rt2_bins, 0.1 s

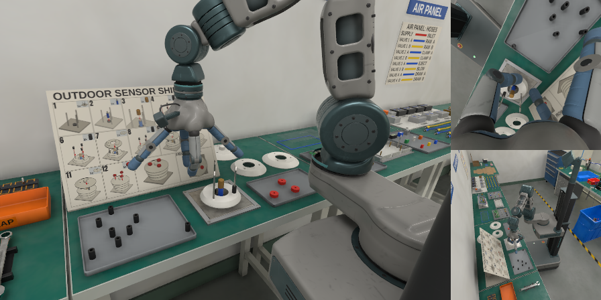R 407 267 131, 0 -1 -100, 100 -1 0, 26, tips 0 -22 157, 124 0 138, 0 23 157, -124 0 138. Base. Camera -136 396 411, 85 -34 -40, -35 -94 5

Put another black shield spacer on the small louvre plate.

0 127 146 127 128 128 135 213 128 128 128 128 128 128 128 128 128 128 128 128 128 128 128
